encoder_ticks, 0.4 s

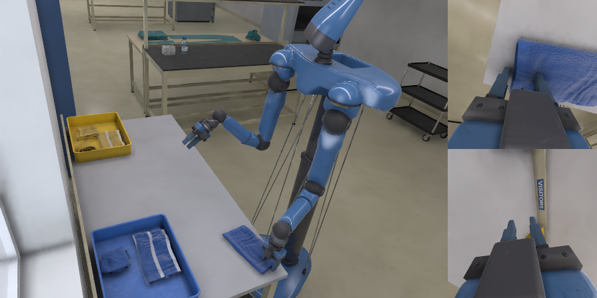R joints 12 -2 131 9 -80 -99, 539 -276 1128, 77 0 -64, 64 0 77, 31. L joints 27 -6 96 3 -91 -13, 365 346 836, 1 -6 -100, 24 -97 6, 53. Torso joints 797. Base. Camera 1098 1067 2045, -42 -73 -54, -89 44 11
2182,2029,3542,2153,1135,918,31,2355,1981,3138,2086,1014,1899,53,797,0,0,2048

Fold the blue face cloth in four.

2181,2030,3541,2152,1135,919,31,2351,1980,3136,2101,1016,1903,25,796,0,0,2048
